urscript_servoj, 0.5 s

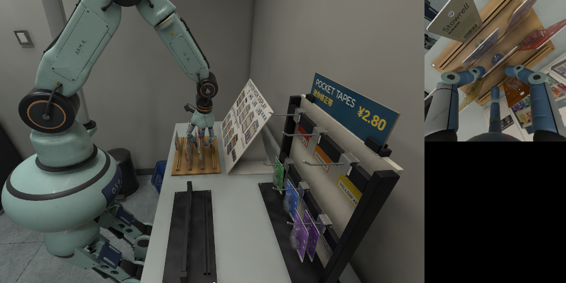R joints -18 29 114 18 36 -16, 382 184 81, -13 18 -97, 94 33 -6, 42, tips 0 -29 146, 25 14 147, -26 14 147. Torso joints 287. Base. Camera 400 -563 530, 3 85 -53, 100 -5 -2
servoj([-0.3088, 0.5078, 1.9818, 0.3058, 0.6268, -0.2786])
rq_move(179)
set_thumb([0.000, -0.029, 0.146])
set_index([0.025, 0.014, 0.147])
set_middle([-0.026, 0.014, 0.147])
set_torso([0.287])
set_base([0.000, 0.000, 0.0000])

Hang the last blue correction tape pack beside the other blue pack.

servoj([-0.3717, 0.4732, 2.0054, 0.0983, 0.5735, 0.0531])
rq_move(180)
set_base([0.000, 0.000, 0.0001])
